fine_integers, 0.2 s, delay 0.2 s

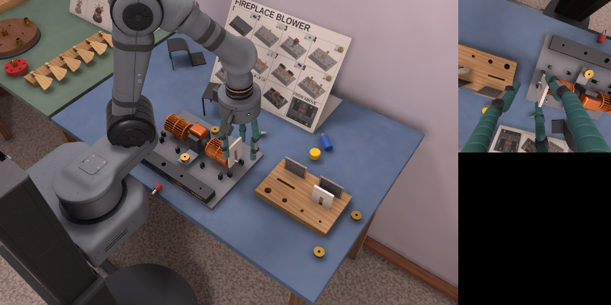R 413 -151 121, -1 -1 -100, -87 49 0, 65. Base. Camera -144 -595 940, 49 43 -76, 63 -78 -3
41258,-15132,12075,15799,-26991,65,6485,0,0,0

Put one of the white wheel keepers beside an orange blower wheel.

41257,-15132,11009,15796,-27001,68,5444,0,-5,0
